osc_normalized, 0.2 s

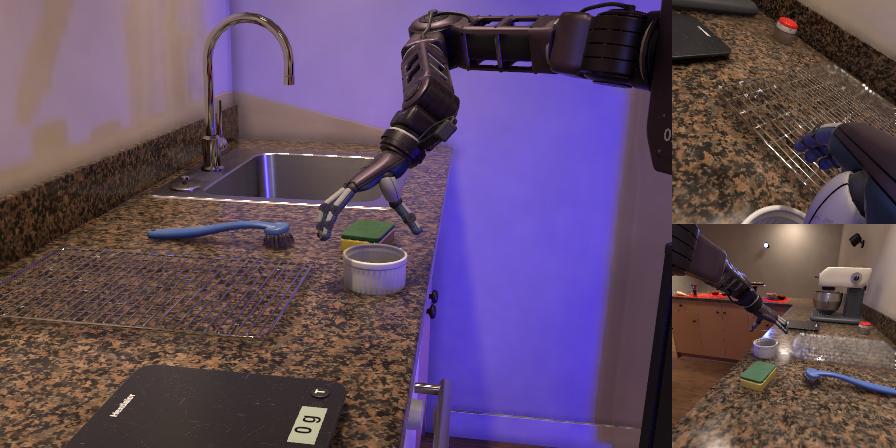R 429 -263 81, 12 27 -95, 92 -39 0, 81, tips 12 -23 96, 18 102 96, 3 102 97, -11 103 94, -24 98 78. Camera 1009 492 376, -55 -79 -28, -82 57 1

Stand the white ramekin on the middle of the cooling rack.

[-0.087, -0.077, -0.135, -0.030, 0.008, -0.036, -1.00, 0.000, 0.000, 0.000, 0.000, 0.000, 0.000, 0.000, 0.000, 0.000, 0.000, 0.000, 0.000, 0.000, 0.000, 0.000]
